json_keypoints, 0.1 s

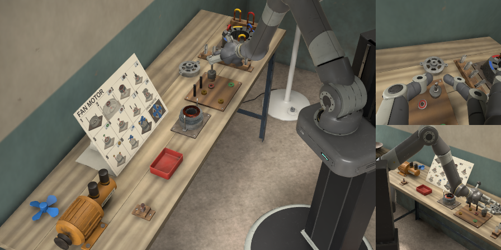R 143 -711 150, 26 -79 -55, -94 -33 3, 23, tips 0 -24 176, 30 122 159, 0 22 178, -30 122 159. Base. Camera 1038 910 1442, -31 -66 -68, -90 43 -1
{"arm": {"points": [111.1, -615.6, 215.5, 162.8, -703.6, 148.9, 122.5, -717.9, 150.4], "thumb": [0.0, -24.4, 175.8], "index": [30.3, 122.0, 159.4], "middle": [0.0, 21.7, 177.7], "ring": [-30.3, 122.4, 159.1]}, "base": [0.0, 0.0, 0.000]}

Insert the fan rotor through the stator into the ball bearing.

{"arm": {"points": [111.2, -615.5, 213.0, 163.1, -703.5, 146.4, 122.3, -718.0, 147.9], "thumb": [0.0, -24.5, 176.0], "index": [30.3, 125.7, 156.3], "middle": [0.0, 22.2, 177.8], "ring": [-30.3, 124.7, 156.9]}, "base": [-0.1, 0.0, 0.000]}
